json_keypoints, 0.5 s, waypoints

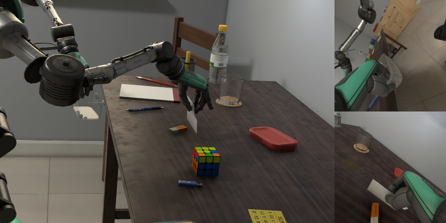R 655 -291 828, 17 9 -98, 98 -8 16, 0, tips 15 37 124, 20 50 126, 4 49 125, -12 46 121, -28 87 110. L 370 -48 793, 28 -21 -94, 15 97 -17, 0, tips 15 -37 125, 20 -51 125, 4 -51 124, -12 -50 121, -29 -51 109. Camera -55 -1638 1343, 40 85 -33, 92 -39 9
{"right": {"points": [635.2, -302.1, 946.0, 645.1, -290.3, 826.6, 664.8, -291.9, 829.7], "thumb": [15.0, 36.8, 123.5], "index": [20.3, 50.4, 125.5], "middle": [3.9, 48.9, 125.3], "ring": [-12.3, 45.8, 120.8], "little": [-28.1, 87.3, 109.8]}, "left": {"points": [337.0, -23.1, 905.9, 371.5, -38.6, 791.6, 368.5, -58.1, 795.1], "thumb": [15.3, -36.6, 124.6], "index": [20.4, -51.4, 125.0], "middle": [4.3, -50.7, 123.9], "ring": [-12.5, -49.5, 121.2], "little": [-28.8, -51.0, 109.1]}}

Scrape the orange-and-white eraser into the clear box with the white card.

{"right": {"points": [635.3, -302.1, 945.7, 645.2, -290.3, 826.2, 664.9, -291.9, 829.4], "thumb": [14.2, 45.8, 120.5], "index": [19.9, 41.9, 122.1], "middle": [4.0, 46.0, 123.5], "ring": [-12.2, 45.4, 120.6], "little": [-27.7, 90.2, 108.5]}, "left": {"points": [335.1, -74.2, 818.9, 368.9, -89.7, 704.4, 365.8, -109.2, 707.8], "thumb": [12.8, -50.5, 119.6], "index": [20.4, -46.0, 122.8], "middle": [4.3, -51.0, 123.6], "ring": [-12.1, -46.8, 119.9], "little": [-27.7, -50.0, 109.3]}}
